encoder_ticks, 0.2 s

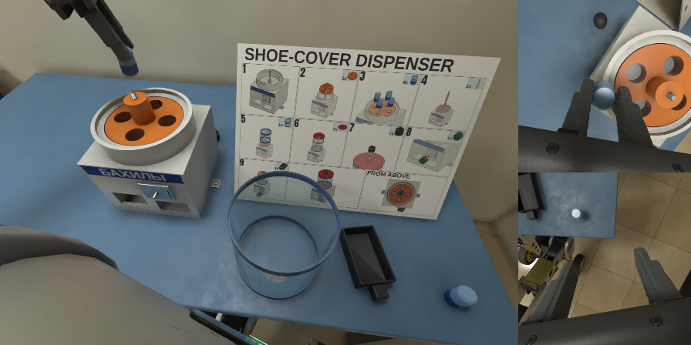R joints 132 95 -91 131 -66 108 11, 275 -338 293, 22 14 -97, 53 -85 0, 60. L joints 124 84 -101 103 -75 97 -30, 390 403 265, 18 -18 -97, -79 -61 -3, 24. Torso joints 303. Base. Head 24 52. Camera 109 31 449, 56 25 -79, 41 -91 0
3553,3129,1014,3539,1299,3271,2170,60,3455,3005,897,3222,1196,3153,1703,24,303,0,0,2048,2321,2639

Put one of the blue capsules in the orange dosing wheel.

3553,3128,1014,3539,1299,3271,2170,60,3472,3069,936,3307,1237,3220,1641,0,303,0,0,2048,2321,2639
